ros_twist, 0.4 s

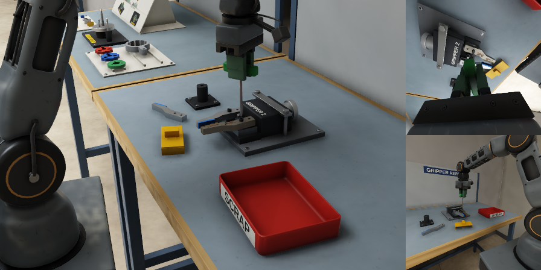R 486 163 166, 1 0 -100, -77 -64 -1, 15. Base. Camera 177 -724 509, 22 86 -46, 96 -26 -3

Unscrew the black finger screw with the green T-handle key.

twist: {linear: {x: 0.004, y: -0.001, z: -0.001}, angular: {x: 0.01, y: 0.00, z: -2.22}}
gripper: {position: 0.000}
cmd_vel: {linear: {x: 0.000, y: 0.000}, angular: {z: 0.000}}
